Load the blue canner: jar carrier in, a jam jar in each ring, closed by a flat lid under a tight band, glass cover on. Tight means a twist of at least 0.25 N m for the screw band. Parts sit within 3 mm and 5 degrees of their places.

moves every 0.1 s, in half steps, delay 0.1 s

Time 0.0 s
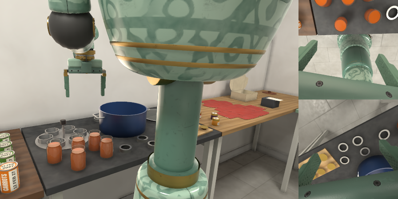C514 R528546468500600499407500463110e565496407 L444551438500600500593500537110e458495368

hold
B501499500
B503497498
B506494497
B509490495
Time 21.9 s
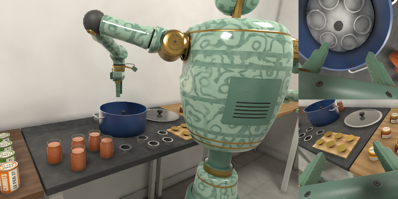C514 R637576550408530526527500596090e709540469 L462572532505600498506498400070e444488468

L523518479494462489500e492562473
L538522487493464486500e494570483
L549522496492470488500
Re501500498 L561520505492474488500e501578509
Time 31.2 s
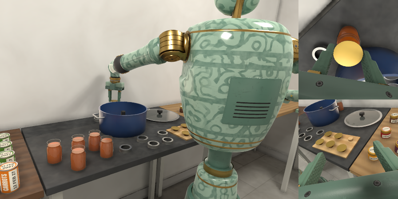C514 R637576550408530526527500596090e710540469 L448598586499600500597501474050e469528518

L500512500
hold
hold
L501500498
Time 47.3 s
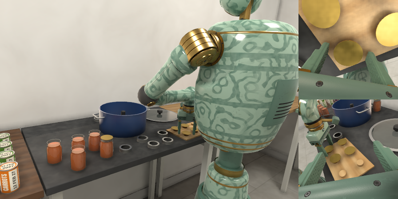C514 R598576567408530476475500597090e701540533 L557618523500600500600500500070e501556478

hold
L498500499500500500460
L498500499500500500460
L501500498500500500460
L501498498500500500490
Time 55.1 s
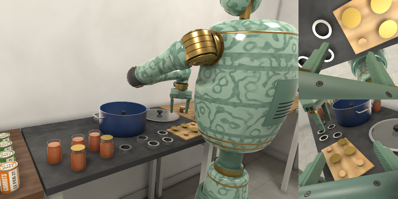C514 R598576567408530476475500597090e701540534 L551591530499600499600501500070e493538487

L605548538e594538545
L589568530
L561572520
L529564509
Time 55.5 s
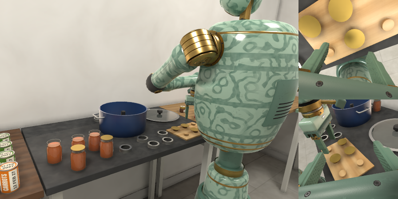C514 R598576567408530476475500597090e701540534 L570604537499600499600501500070e512546494

L507548503
L499532497
L499518497
hold
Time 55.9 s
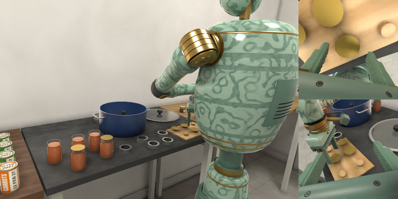C514 R598576567408530476475500597090e701540534 L571612537500600500600500500070e515550492

hold
L498500499
hold
hold
L498518499
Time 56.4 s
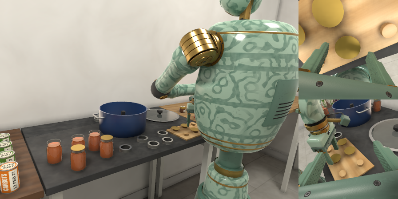C514 R598576567408530476475500597090e701540533 L571612537500600500600500500070e515550492

L498534499
L499530497
L498516499
hold
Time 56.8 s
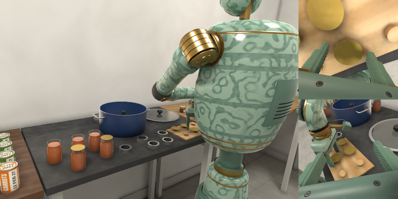C514 R598576567408530476475500597090e701540533 L571618537500600500600500500070e516553490

L500502500
hold
hold
L501498498500500500460
L501498498500500500460
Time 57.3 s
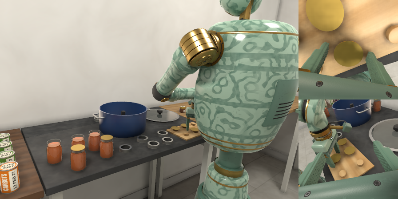C514 R598576567408530476475500597090e701540533 L571618537500600500600500500070e516553490

L500500500500500500460
L500500500500500500490
L498496499500500500490
L498478499500500500490
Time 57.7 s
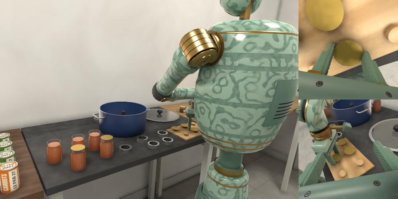C514 R598576567408530476475500597090e701540533 L571618537500600500600500500050e516553490

L493458497
L464446483
L433444469
L406452455500502500500
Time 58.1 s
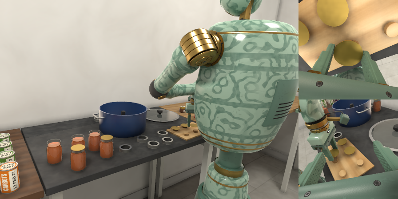C514 R598576567408529476475500597090e701540533 L566609535500600500600500500050e506548489

L387460448
L381468443497502501500e402476423
L381476441497502501500
L380480440497502501500
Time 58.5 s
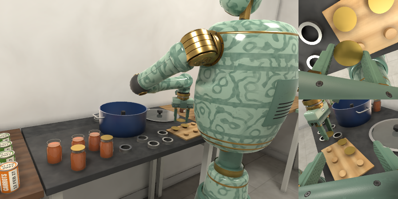C514 R598576567408530476475500597090e701540533 L542600524500600501600500498050e484543473

L380480439498504499500
L380480439
L379480436499502502500
L382480435499504502500e461464387
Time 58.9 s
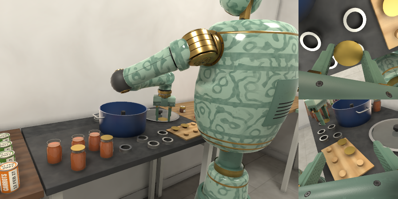C514 R598576567408530476475500597090e701540533 L516596510501600500600499496050e470535450

L384480436
L384482436
L384480434499502502500
L385480432499504502500
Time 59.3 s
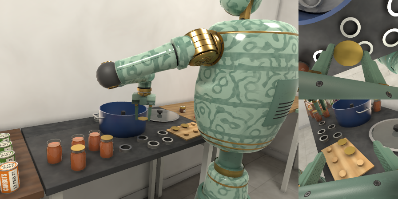C514 R598576567408530476475500597090e701540533 L490592496501600500600500494050e465525426

L387480433500504500500
L387480433
L388480431499504502500
L389480429
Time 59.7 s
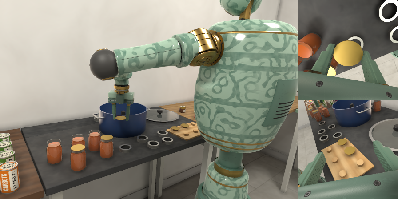C514 R598576567408530476475500597090e701540533 L465587482501600501600500492050e467515409

L389480429
L389480429500502500500
L389482427500504500500
L390484425499504502500
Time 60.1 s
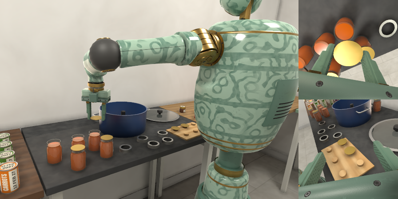C514 R598576567408530476475500597090e701540533 L440583466501600501599499490050e469510401

L393490424
L397500428499502502500
L408514435
L436528455497502501500
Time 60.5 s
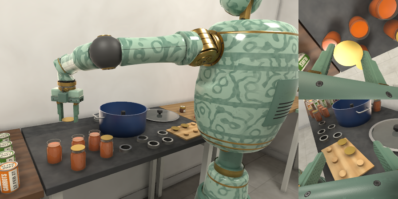C514 R598576567408530476475500597090e701540533 L417582450501600501599499488050e469511403

L467536476
L488532493
L498522499
L502512501
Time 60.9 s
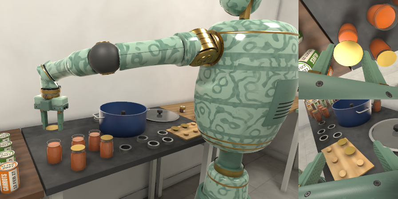C514 R598576567408530476475500597090e701540533 L410588445501600500599499487050e468514406

hold
hold
hold
hold
L500522500
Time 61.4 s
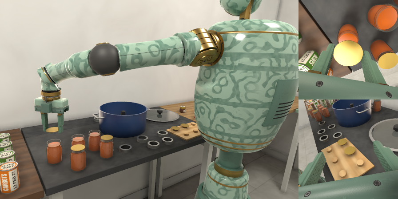C514 R598576567408530476475500597090e701540533 L410589445500600500599500487050e468514406

L500544500
L500546500
L500534500
L500520500
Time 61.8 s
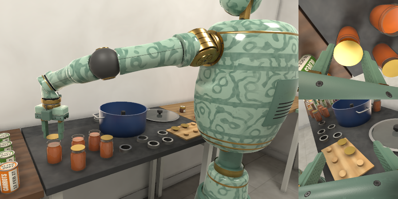C514 R598576567408530476475500597090e701540533 L410598445501600500599499487050e468518409

L501512498
hold
hold
hold
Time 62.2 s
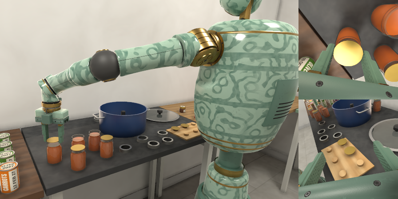C514 R598576567408530476475500597090e701540533 L410600445500600500599500487050e468519410

L500498500502500501520
hold
hold
hold
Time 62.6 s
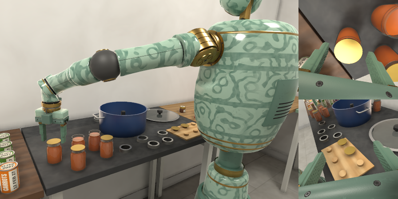C514 R598576567408530476475500597090e701540533 L410600445500600501599500487070e468519409

L502488501
L504468502
L521450513
L546444531
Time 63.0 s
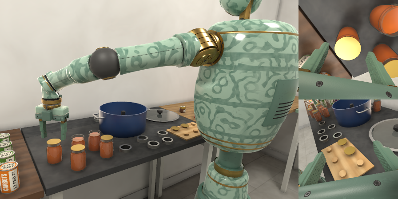C514 R598576567408530476475500597090e701540533 L412594446500600501599500487070e468515406

L572450551
L596464567
L607478576
L611488577
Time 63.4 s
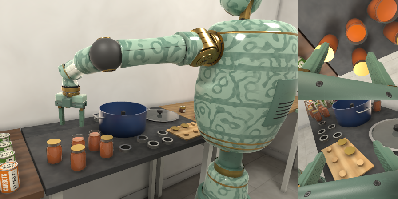C514 R598576567408530476475500597090e701540533 L431586459499600500599501487070e470510401

L611496577
L612500580e488514530
L612500580
L613498578
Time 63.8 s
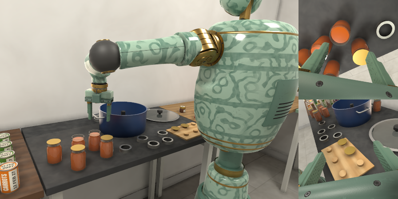C514 R598576567408530476475500597090e701540534 L455585476499600500599501487070e468513407

L611500577
L611500577
L611500577
L611500577
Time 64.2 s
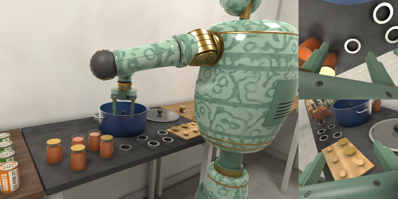C514 R598576567408530476475500597090e701540534 L479585493500600500599500487070e465522423

L609500577
L609498577
L609498577
L611500577
